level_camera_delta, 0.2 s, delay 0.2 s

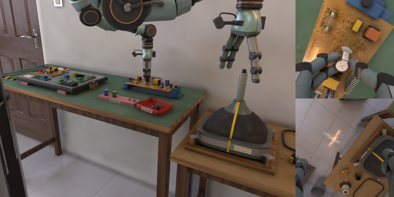R 242 138 604, 0 100 0, -17 0 99, 126, tips 0 -75 146, 12 74 147, -12 74 147. L 5 326 1237, 1 100 -7, 7 7 100, 13, tips 0 14 144, 12 -17 146, -12 -16 146. Base. Camera 408, 1 35 94, 100 -2 0

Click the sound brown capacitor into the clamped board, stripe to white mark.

R500500500 L500514500500500500487t500462474i500536480m500535480 B500500500
